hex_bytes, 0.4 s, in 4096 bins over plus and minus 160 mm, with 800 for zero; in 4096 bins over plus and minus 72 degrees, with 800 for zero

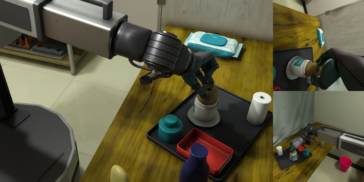R 186 541 651, 59 79 -13, 21 0 98, 40, tips 15 18 122, 24 74 123, 6 74 123, -8 31 77, -18 32 69. Base. Camera 651, 0 65 76, 100 0 0

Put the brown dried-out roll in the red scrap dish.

6057F1570800800800C158058467E87FD7AE7EE8007C67EA8027F67DA8117FF7D2800800800
